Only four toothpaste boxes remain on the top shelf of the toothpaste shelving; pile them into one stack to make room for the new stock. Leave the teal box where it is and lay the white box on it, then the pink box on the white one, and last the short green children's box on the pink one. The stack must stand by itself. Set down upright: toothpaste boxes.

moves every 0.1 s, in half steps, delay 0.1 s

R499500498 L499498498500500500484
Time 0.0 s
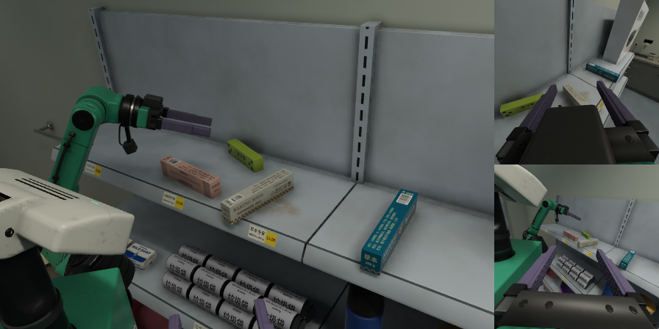C530 R486590327486507599599497514080e490656258 L474591452596529501507482402080e384636428

L504504495501498502500
L512514490502494506500
R498498497 L525530487504484517500
L534544483505472530500
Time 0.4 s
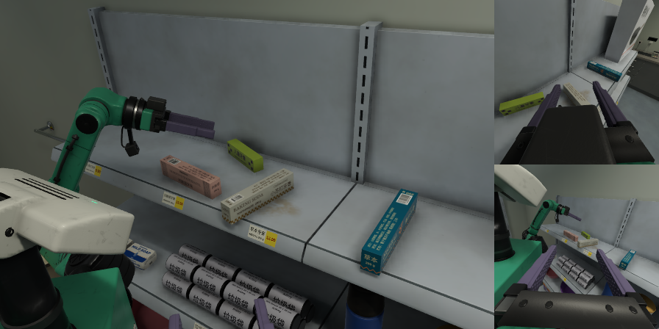C530 R486590328486507599599497514080e490656258 L477594452594533505511483402064e383635428

L539552480503464538500
L541554479501462542500
L540558481496462543500
L539560482491462541500
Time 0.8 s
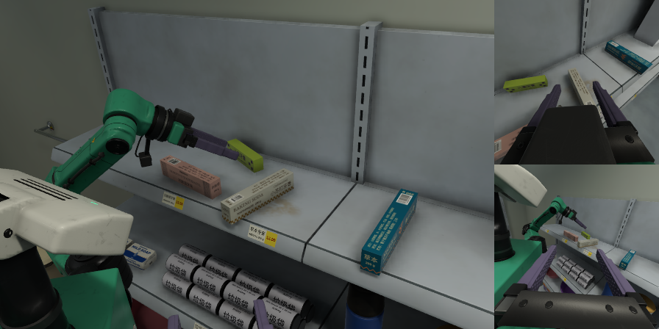C530 R486589327486507599599497514080e490656257 L485605448576558529540492409064e384624430

L534558486489464538500e603458557
L531554489488468534500e614486555
L523544492489478524500e581496534
L512530497493490512500e534498512
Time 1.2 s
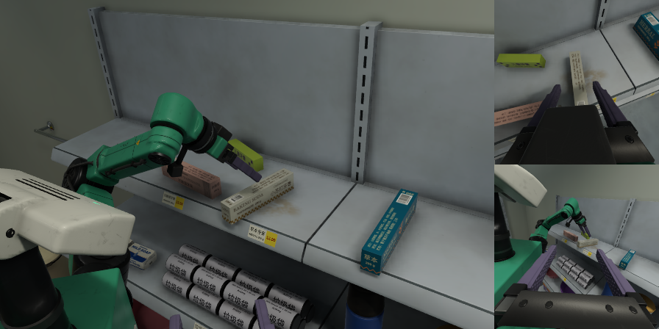C530 R486590327486507599599497514080e490656257 L493618445548579539563500422064e405614441

L501514497498496504500e506496501
Le497496499
hold
hold
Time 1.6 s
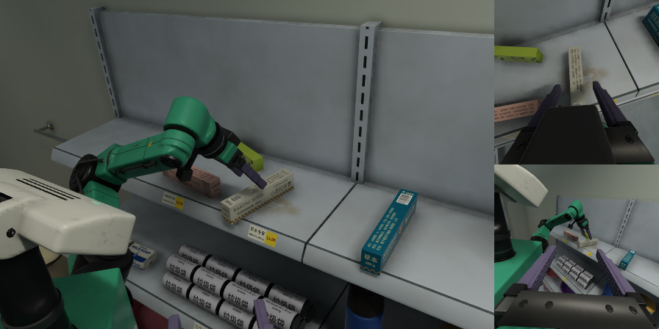C530 R485589327486507599599497514080e490656257 L494621445544581539566500425064e409613443

L501502502
L506512506
L509524511
L512534511502502499500
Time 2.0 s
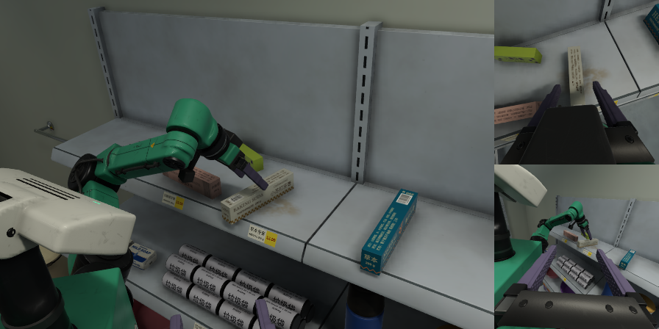C530 R486590327486507599599497514080e490656257 L496623446544581539566500424064e408613442

L513540513
L512538511499502498500
L511534510
L510526508
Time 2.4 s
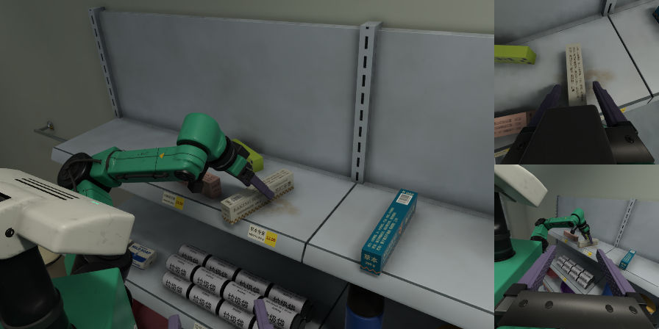C530 R486589327486507599599497514080e490656257 L499632449545581538565500424064e405611441

L506520506
L502514503
L501506502
hold
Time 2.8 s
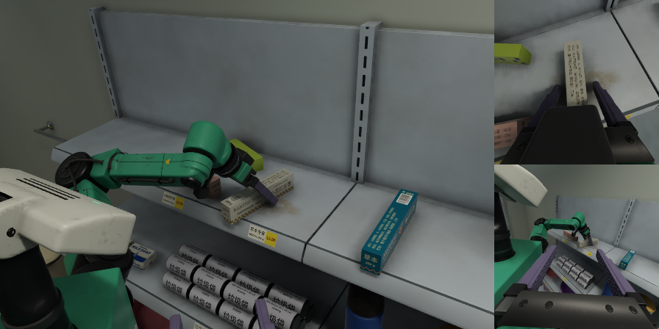C530 R486590327486507599599497514080e490656257 L500636450545581538565500424064e403611440

hold
L496498498500500500462
hold
L499498498
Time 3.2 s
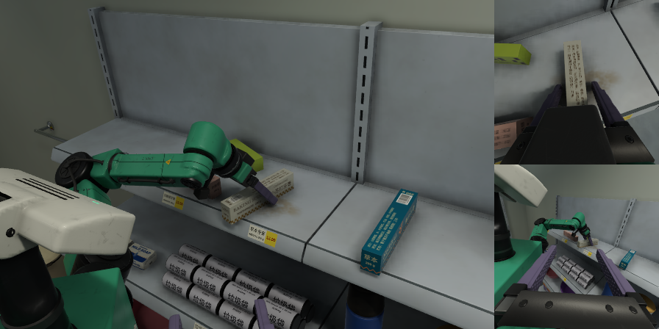C530 R486590327486507599599497514080e490656257 L500636450545581538565500424043e404611440

hold
hold
hold
L497498499500500500490
hold
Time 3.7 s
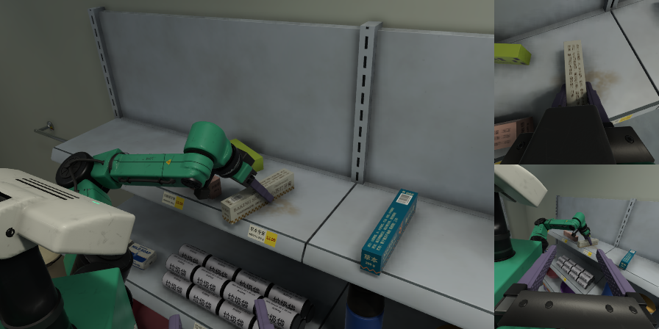C530 R486589327486507599599497514080e490656257 L501636450545581538565500424033e404611440

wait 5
L495496496
hold
hold
hold
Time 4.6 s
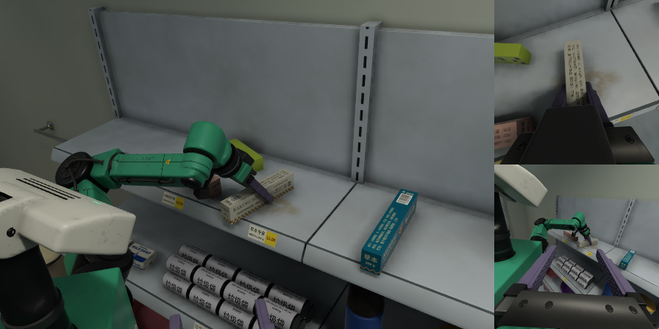C530 R486590327486507599599497514080e490656257 L500636450545581538565500424032e404611440

L498482497
L501466494
L516456488502498499500
L532454480
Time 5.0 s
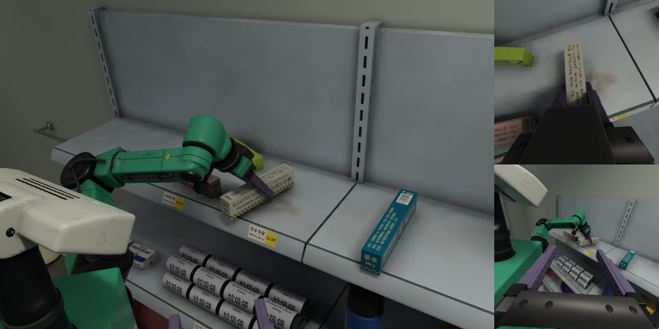C530 R486589327486507599599497514080e490656257 L501631450545581538565500424032e406611441

L536458479500496500500e638584526
Re500500500 L536470479e622560510
Re500502500 L535478477500494500500e579512497
L532478475502494499500e552484493
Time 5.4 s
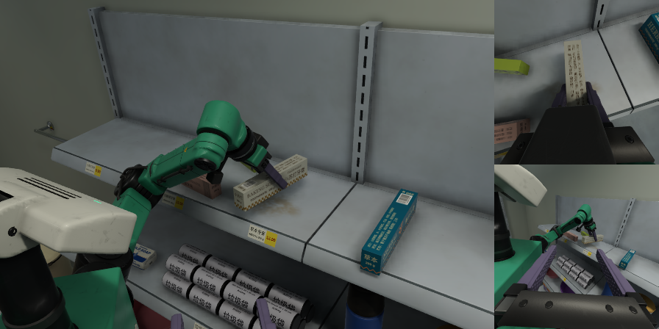C530 R486590328486507599599497514080e490656257 L509624445543581539567500425032e430624446

L527478476502496499500e540476491
L530480473502496499500e537472491
L551476465501494497500e557466482
L576474456501492497500e576454470
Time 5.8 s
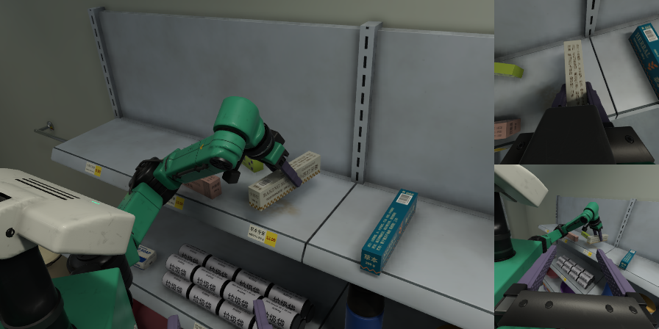C530 R485589327486507599599497514080e490656257 L517620440542581541570500429032e440619445

L590476447502490499500e583452459
L590478445502490499500e581452448
L587482442501490497500e568446442
L585484443500490496500e562442434
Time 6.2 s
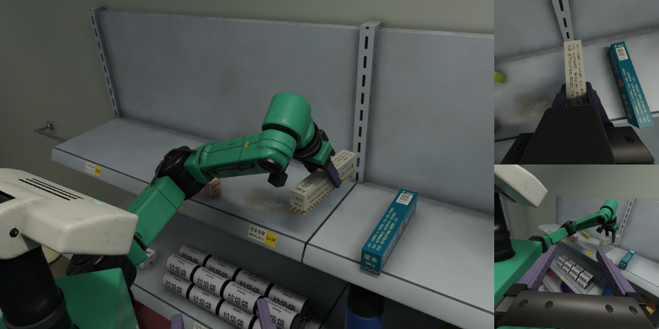C530 R486590327486507599599497514080e490656257 L537616430537581545576501435032e458609436

L584486446500490496500e562452422
L584490449501490497500e564468411
L575498454501492497500
L564506459
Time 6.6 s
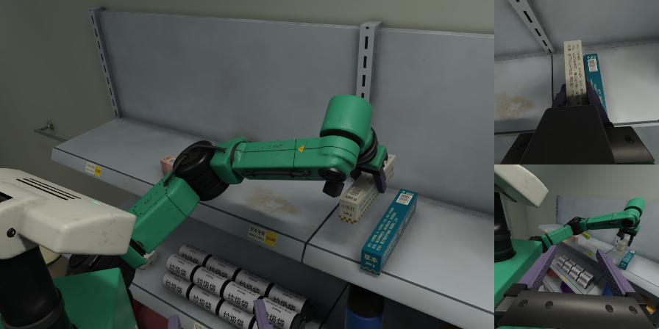C530 R486589327486507599599497514080e490656257 L555613419533581548581501442032e472598419

L542512473499500498500
R494498502 L520512487499500498500
L504508495
hold
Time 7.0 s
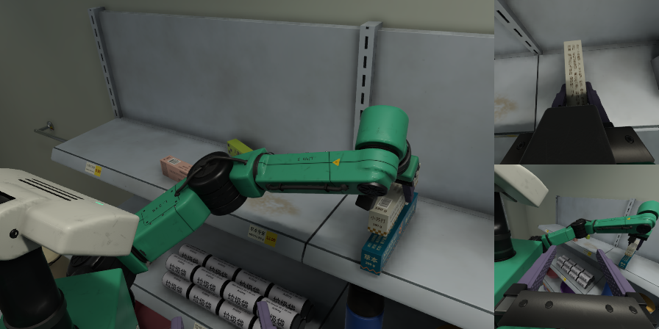C530 R486590327486507599599497514080e490656257 L564616413533581549582501443032e479598407

hold
hold
hold
hold
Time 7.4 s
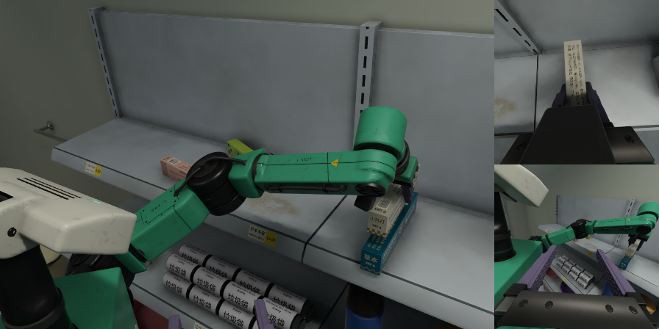C530 R486589327486507599599497514080e490656257 L564616414534581548582500443032e479598407

L497510502
L495520503
L495524503
L495524503
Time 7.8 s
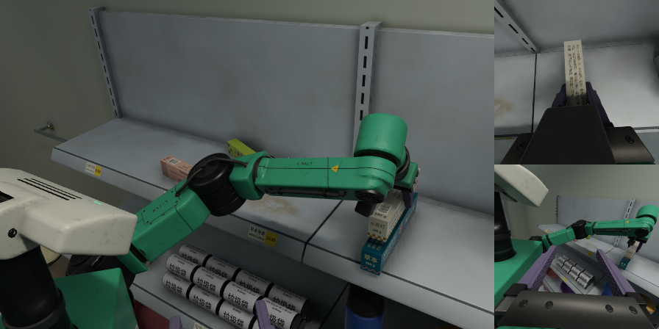C530 R486590327486507599599497514080e490656257 L564619414534581549582500443032e479600408

L496520500
L496514500
L496508500
L497504499
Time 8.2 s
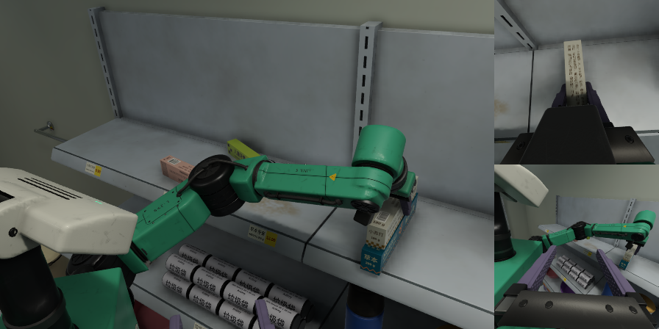C530 R486590327486507599599497514080e490656257 L564624414533581548582500443032e479602411

hold
L497502499500500500531
hold
hold
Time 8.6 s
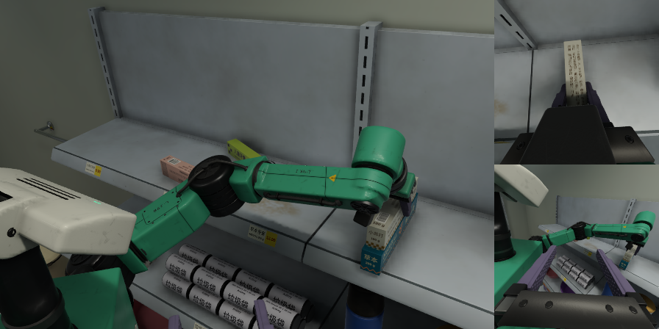C530 R486589327486507599599497514080e490656257 L564624414534581548582500443035e479602411

hold
L496498500
hold
hold
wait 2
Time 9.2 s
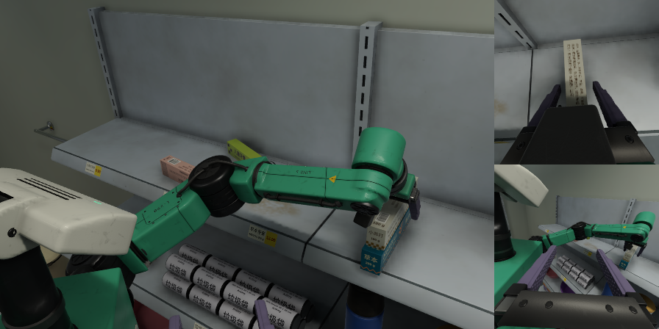C530 R486589327486507599599497514080e490656257 L564624414533581548582500443063e479602411

hold
hold
L497498502
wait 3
L492486495
L486468490
L477442479
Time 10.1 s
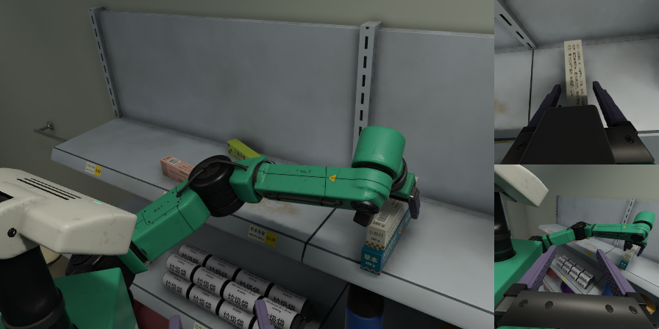C530 R486590327486507599599497514080e490656257 L564623414533581548582500443063e479602411

L467420471e492460472
L453412475500506500500e477450486
L443414484500512500516e459444507
L427426501500518500500e439446534
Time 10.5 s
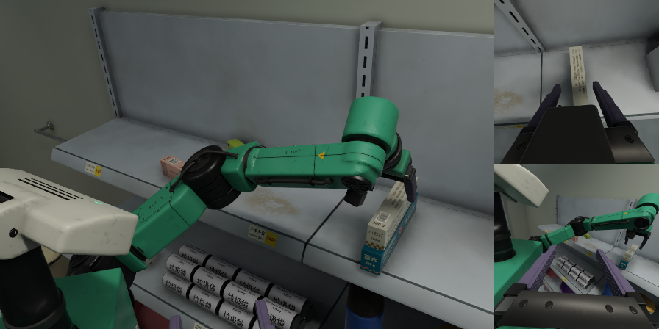C530 R486590327486507599599497514080e490656257 L557608409535581548581500441063e476594408

L416440518502524499500e420454556
L410460534500528500500e408472568
L408476542500528500500e412496573
L409488547500528500500e419522573
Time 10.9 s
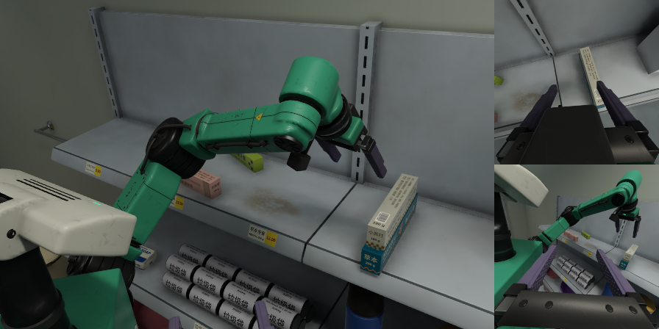C530 R486590327486507599599497514080e490656257 L543596410542580543571500430079e459584420

L410494548500528500500e424538570
L412502552500528500500e427550564
L413506553500528500500
L414512555501528502500
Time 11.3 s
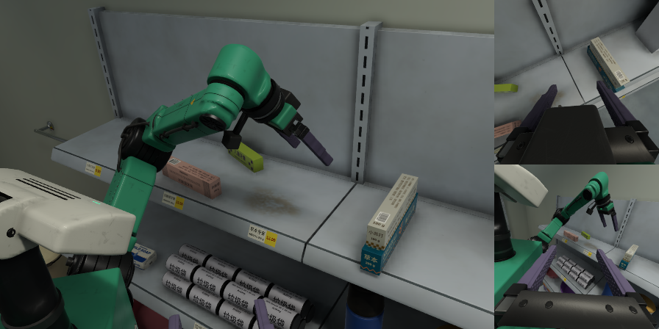C530 R486589327486507599599497514080e490656257 L522593422553578532552499415079e441592435

L414514555501528502500
L415516557500528500500
L415520557500528500500
L418522557500530500500
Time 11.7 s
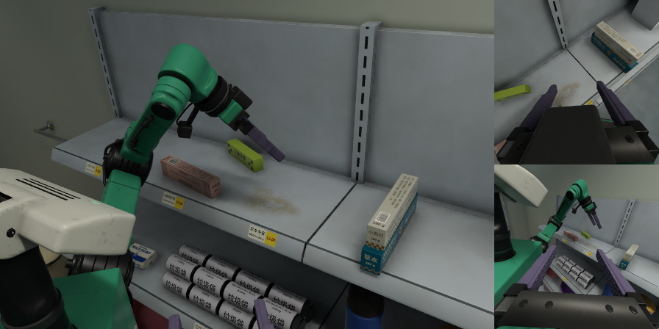C530 R486589327486507599599497514080e490656257 L504596434560578520533500406079e426607444

L420524556500528500500
L428524551501524502500
Re500498500 L438520544501522502500e459534495
L440520540500520500500e450524492
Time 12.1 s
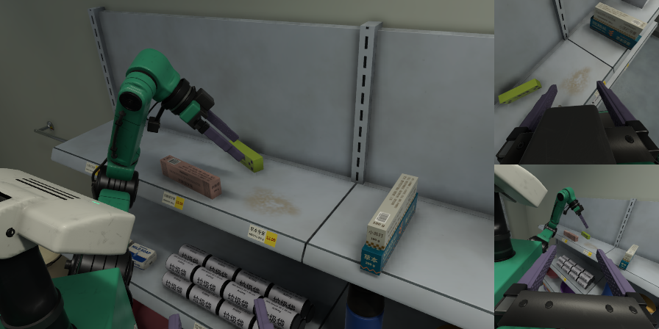C530 R486589327486507599599497514080e490656257 L489601444563577509514499401079e417622445

L429524548500524500500e438522485
L420526556500526500500e438518481
L419530559502528499500e441506478
L421534558502528499500e444498476
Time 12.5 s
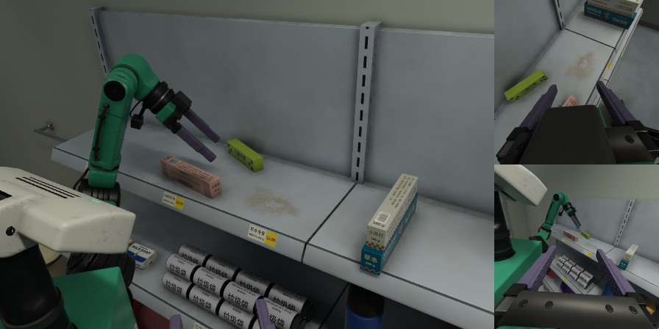C530 R486589327486507599599497514080e489656257 L475606454564577497496499400079e405627442

L424536556500526500500e449486476
L429536552500522500500e456480476
L441532545502514499500e468484483
L454530536502506499500e479486485
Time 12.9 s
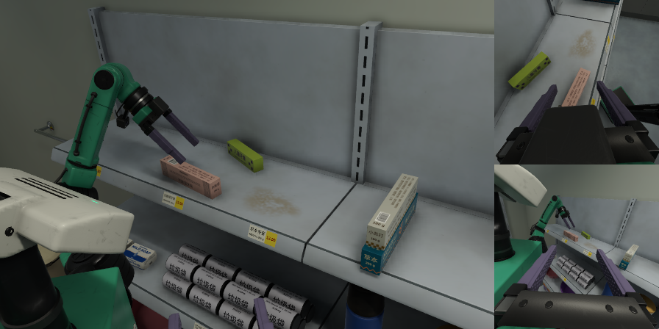C530 R486589328486507599599497514080e489656257 L457615469563576482474499403079e394625437

L472526523e482494487
L486516511501500502500e491496494
L494508502e494498494
L499502498
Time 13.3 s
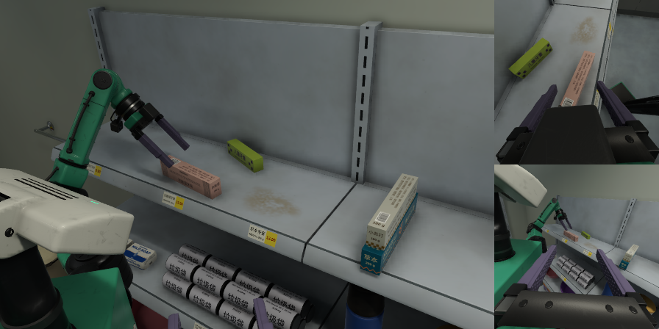C530 R486589328486507599599497514080e490656257 L450620475563575480471499404079e390623434

hold
hold
L498498497
hold
L498498494
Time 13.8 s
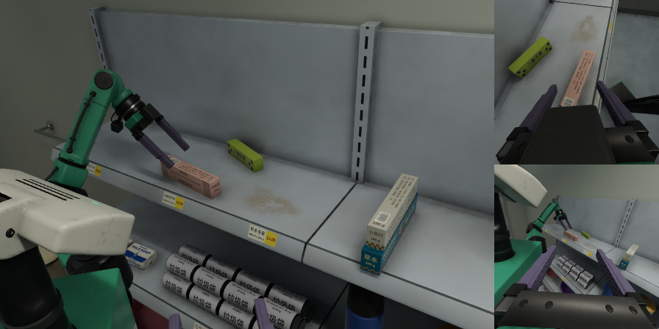C530 R486589328486507599599497514080e490656257 L450621475562576481471499404079e390623434

hold
hold
L500498496
L506510494e489500490
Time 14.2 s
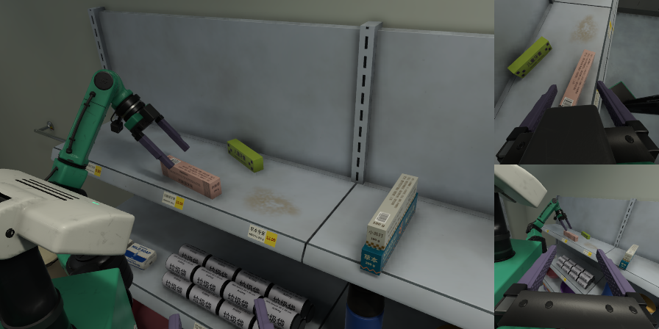C530 R486589328486507599599497514080e490656257 L450621475562576481471499404079e389623434

L512524492e479496482
L517536489501500497500e472492478
L520540487e472496475
L519538488e482504483
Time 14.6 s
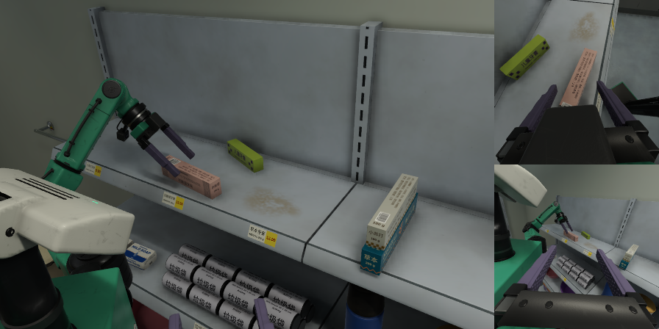C530 R486589328486507599599497514080e490656257 L453627473563575481471500404079e386622431

L516532492e491506494
L513526494
L508520495
L504514495
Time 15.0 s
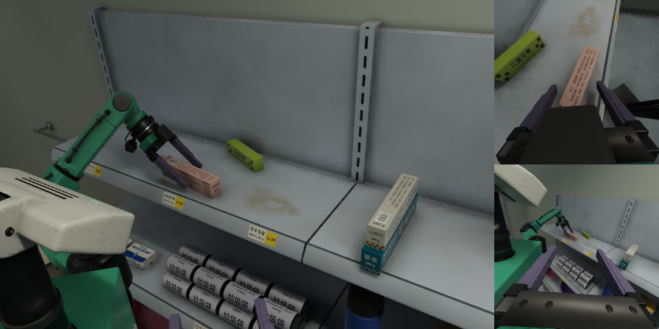C530 R486589328486507599599497514080e490656257 L457634472563575481471500404079e383623428

L502506496
hold
hold
L499498498500500500460
L499498498500500500460
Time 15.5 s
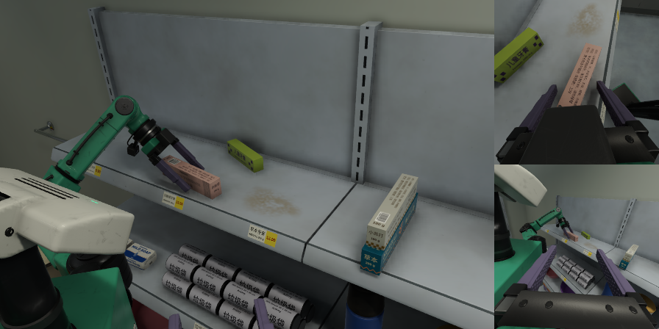C530 R486589327486507599599497514080e490656257 L458636472563575481471500404079e382623428

L497498499500500500460
L496498498502500499461
hold
hold
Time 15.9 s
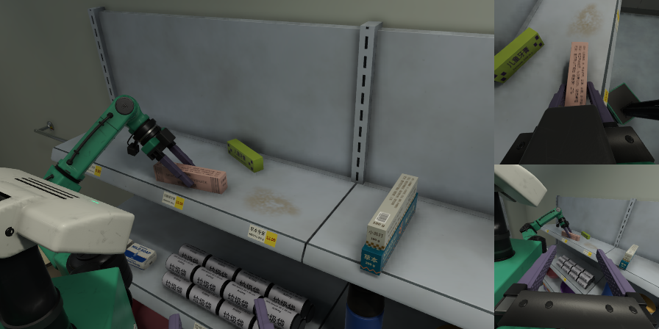C530 R486589328486507599599497514080e490656257 L458636472563575481471500404040e382623428

hold
L499498498500500500500
hold
hold
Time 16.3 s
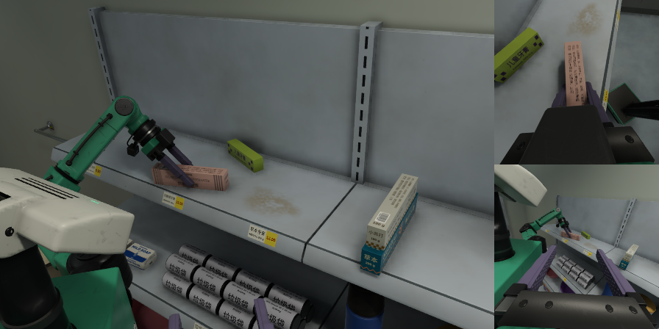C530 R486589328486507599599497514080e490656257 L458636472563575481471500404033e382624428

L498496497500500500490
hold
hold
hold
hold
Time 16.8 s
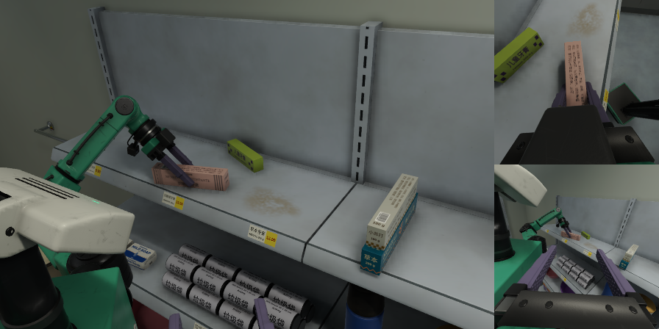C530 R486589328486507599599497514080e490656257 L458636472563575481471500404033e382624428

hold
L501482494
L508462490
L531448478500496500500
L558440465500490500500
L578444455500480500500
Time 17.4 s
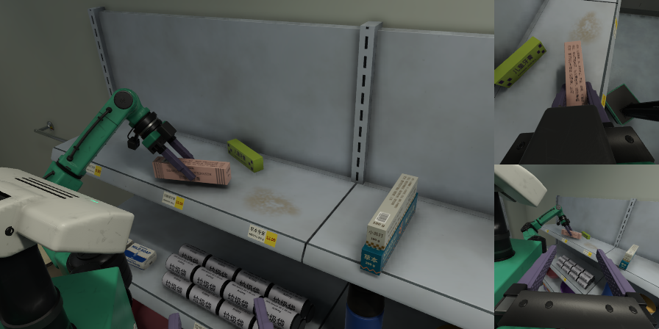C530 R486589328486507599599497514080e490656257 L460631471563575481472500404033e384622430

L586454449502472499500
L587460447501468497500
L588464448499466498500
L589468450499466498500
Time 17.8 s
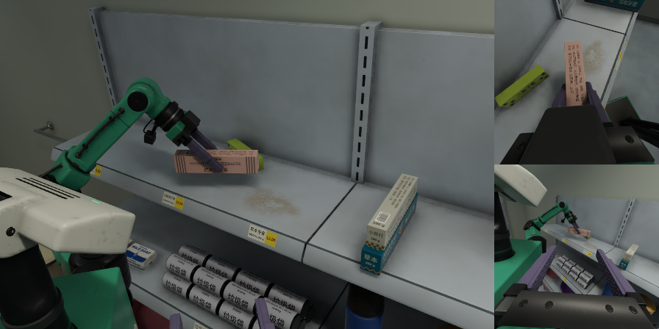C530 R486590328486507599599497514080e490656257 L480620461565576495491501400032e388617433

L589472450501466497500
L589472450501466497500
L586474449501468497500
L567480460501476497500
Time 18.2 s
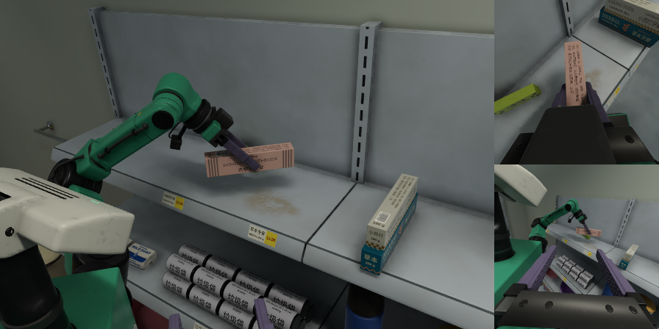C530 R486589328486507599599497514080e490656257 L499614450563576512518501402033e402612440

L543486475500484496500
L530488483498486497500
L525490484499486498500
L529490479502486499500
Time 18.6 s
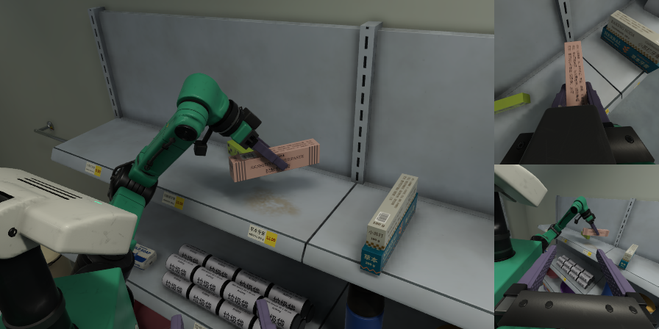C530 R486590327486507599599497514080e490656257 L511611444562575521532499405033e430624446

Re500502500 L544486469503482501500e571486485
Re499502498 L565482456500476500500e571460478
L579480449502470499500e572444471
L585482448502468499500e574440460
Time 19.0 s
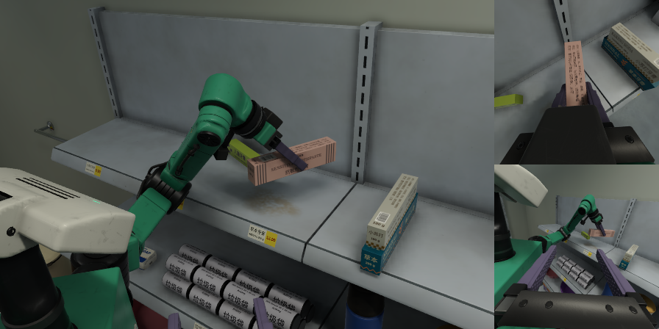C530 R486589328486507599599497514080e490656257 L519609440558576528544500410032e448622443

L588482448501468497500e575438447
L586482449501466497500e576442433
L585484448501466497500e571440419
L585488448501468497500e563438405
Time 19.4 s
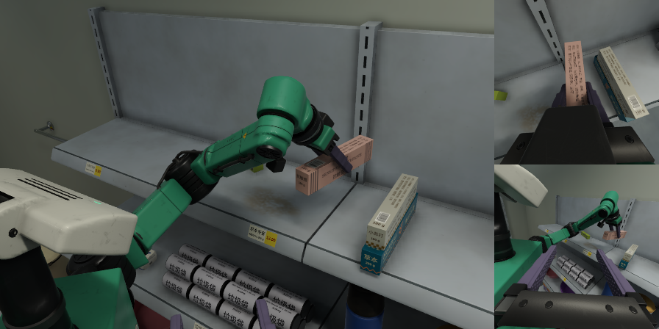C530 R486590327486507599599497514080e490656257 L541605427547576544567501426032e465608431

L580488451502474496500e554446399
L570492458502482496500e545468400
L552500467500492496500
L530506481
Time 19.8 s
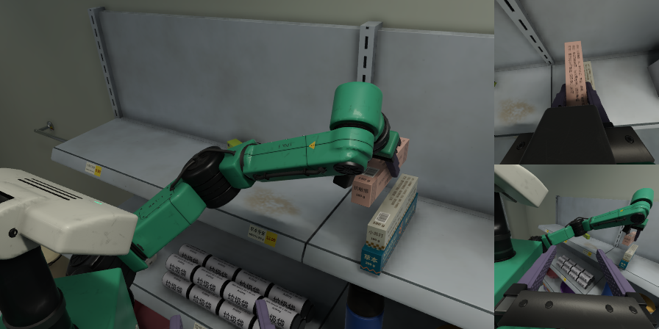C530 R486590327486507599599497514080e489656257 L559603417537576554581502442032e477597409

L513506494499500498500
L502504503
hold
hold
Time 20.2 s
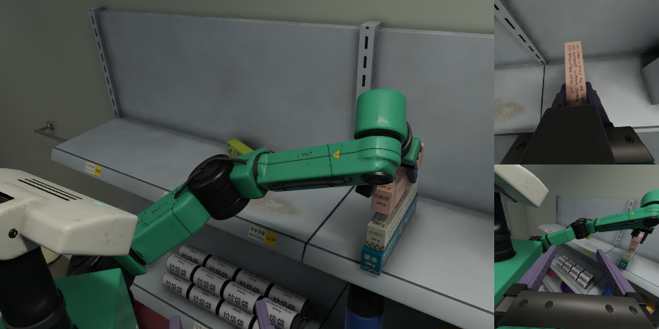C530 R486590327486507599599497514080e490656257 L564605414537575554582500443032e480597402

hold
hold
hold
L495500503
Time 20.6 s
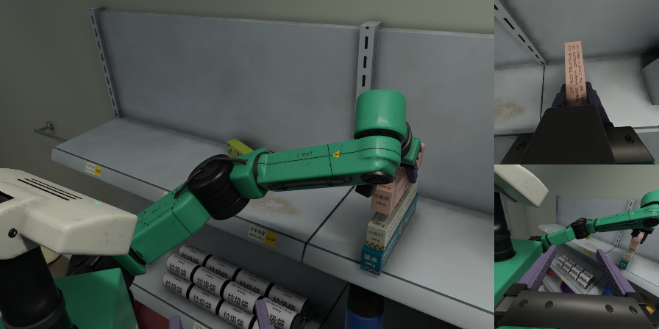C530 R486590327486507599599497514080e490656257 L564605414537575554582500443032e480597402

hold
L494498502
hold
hold
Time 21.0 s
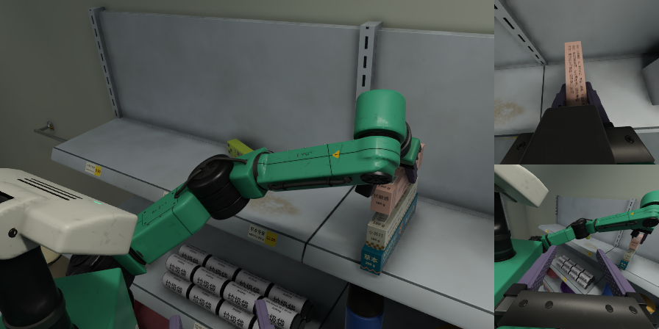C530 R486590327486507599599497514080e490656257 L564605414537575554582500443032e480597403

L496508500
L494518502
L494524502
L494522502
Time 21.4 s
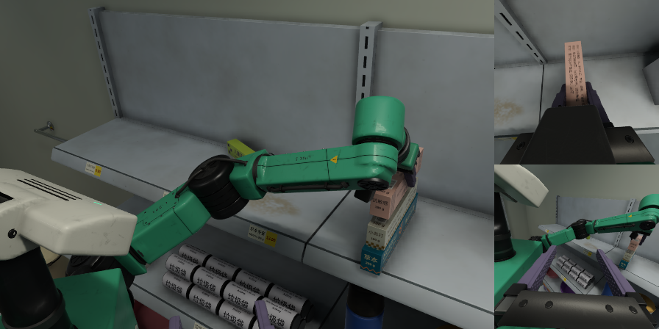C530 R486590327486507599599497514080e490656257 L564608414538575554582500443032e480598405

L494518502
L496514500
L496508498
L494504499
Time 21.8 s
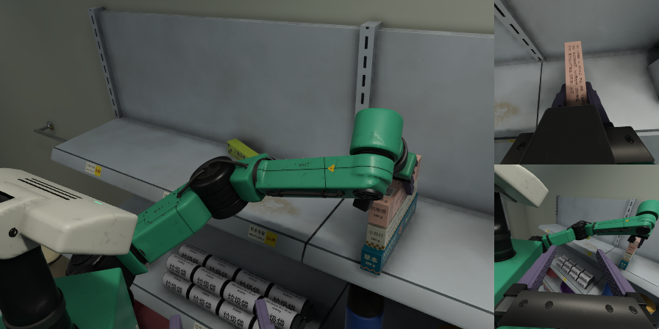C530 R486590327486507599599497514080e490656257 L564612414537575554582500443032e480601408

hold
L496500500500500500531
hold
hold
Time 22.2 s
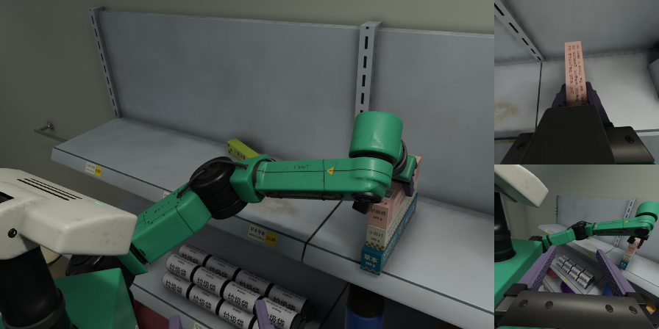C530 R486589327486507599599497514080e490656257 L564613414538575555582500443047e480601408

hold
hold
hold
L491486494
L485468488
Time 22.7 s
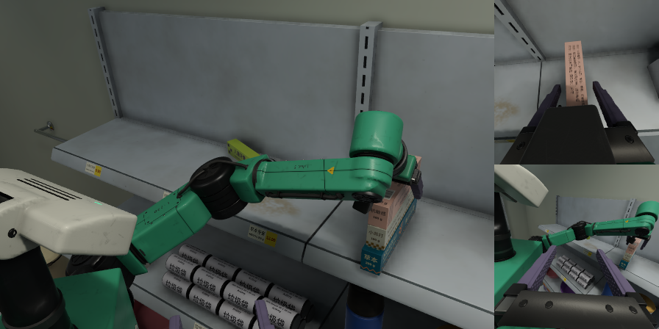C530 R486590327486507599599497514080e489656257 L564612414537575554582500443063e480601408

L470442486
L456424490499498498500e485462488
L439428515499490498500e472454504
L426442545502482499490e460454523
